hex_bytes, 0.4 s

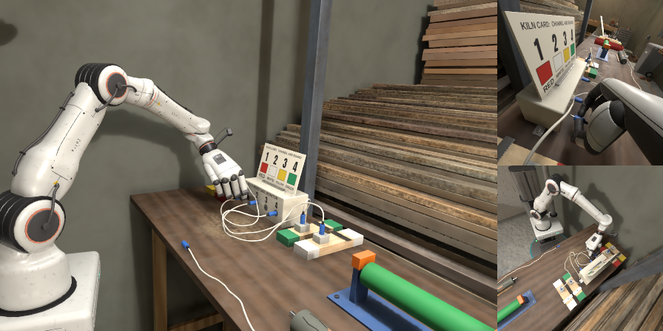R -15 407 1159, 30 94 17, 50 0 -87, 0, tips 26 51 155, 27 78 157, 9 64 90, -14 61 80, -31 59 73. Base. Camera 443, 1 24 97, 100 -5 0

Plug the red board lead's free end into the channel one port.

8438087F58196EF7D9FFD7FB80E7FF8017F37FF80080080080280F7F2800800800800800800
